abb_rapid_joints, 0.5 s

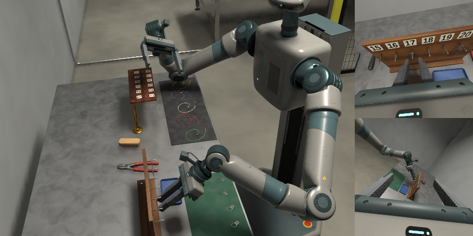R joints 43 35 -1 122 -76 80 -38, 531 -145 362, 21 95 -21, 92 -12 38, 128. L joints 42 45 -34 112 -137 74 27, 731 288 105, 71 -19 -67, -26 -97 0, 28. Torso joints 695. Camera 944 1062 1067, -28 -75 -60, -92 39 -5
T_ROB_R: MoveAbsJ [43.1,34.8,-1.1,122.3,-76.1,79.5,-37.9], vmax, fine, tool0;
T_ROB_R: g_MoveTo 128.0;
T_ROB_L: MoveAbsJ [42.2,45.4,-33.6,111.8,-137.5,73.6,27.4], vmax, fine, tool0;
T_ROB_L: g_MoveTo 28.1;
Set_torso [694.7];

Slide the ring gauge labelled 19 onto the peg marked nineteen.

T_ROB_L: MoveAbsJ [42.5,44.6,-33.8,110.8,-138.0,73.0,26.9], vmax, fine, tool0;
